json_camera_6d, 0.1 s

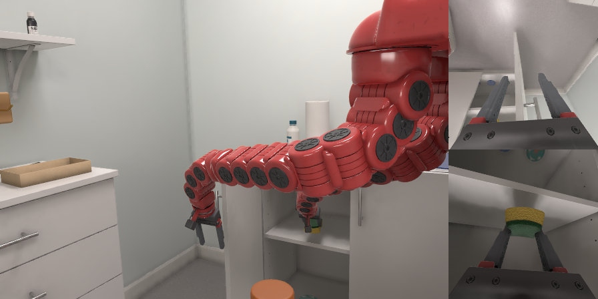R 373 310 1537, 31 52 80, -93 -3 37, 45. L -40 305 1195, 14 85 51, -92 -8 38, 60. Camera 1104, -4 -99 -16
{"right": {"position": [0.373, 0.310, 1.537], "rotation": [-0.216, 0.853, -0.475, -0.927, -0.027, 0.374], "gripper": 0.045}, "left": {"position": [-0.040, 0.305, 1.195], "rotation": [-0.365, 0.524, -0.769, -0.921, -0.080, 0.382], "gripper": 0.060}}

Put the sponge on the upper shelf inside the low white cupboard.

{"right": {"position": [0.417, 0.339, 1.571], "rotation": [-0.218, 0.851, -0.477, -0.928, -0.029, 0.371], "gripper": 0.044}, "left": {"position": [-0.040, 0.306, 1.195], "rotation": [-0.365, 0.524, -0.769, -0.921, -0.080, 0.382], "gripper": 0.060}}
